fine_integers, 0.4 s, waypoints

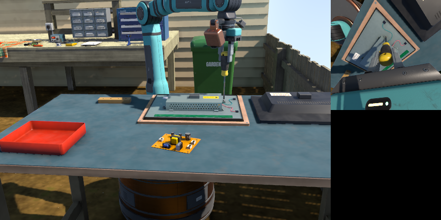R 408 321 1057, 2 -1 -100, 60 80 0, 31. Base. Camera 1706 240 1296, -93 -12 -33, -12 99 -4
40828,32110,105699,9840,29644,-81,3068,0,0,0

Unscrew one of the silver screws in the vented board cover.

40895,32178,105028,15084,27384,-155,0,-19,1,0
